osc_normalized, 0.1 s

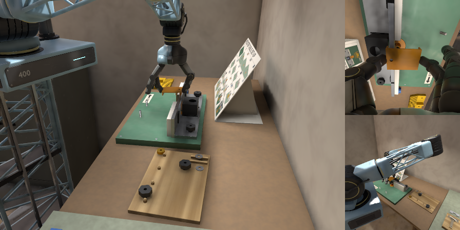R 406 393 136, 0 1 -100, -92 -39 0, 72, tips 0 -47 174, 30 95 176, 0 48 178, -30 95 176. Base. Camera 943 -490 518, -47 77 -44, 86 52 -1

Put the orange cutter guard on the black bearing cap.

[0.001, 0.003, -0.001, -0.004, 0.009, 0.000, 0.26, 0.000, 0.000, 0.000, 0.000, 0.000, 0.000, 0.000, 0.000, 0.000, 0.000, 0.000, 0.000, 0.000, 0.000, 0.000]
